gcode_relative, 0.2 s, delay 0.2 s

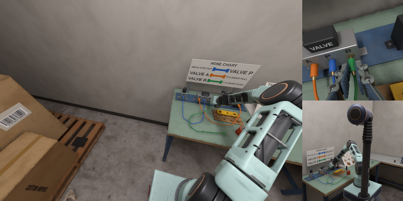R 747 -206 66, 68 0 -74, 1 -100 0, 14. Base. Head 14 45. Camera -2 155 716, 69 17 -70, 25 -97 0

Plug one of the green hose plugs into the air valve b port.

G91 G1 X7.7 Y1.0 Z1.6 A-0.2 B-0.4 C0.5 S0.0
M100 (base) -0.3 0.1 0.0
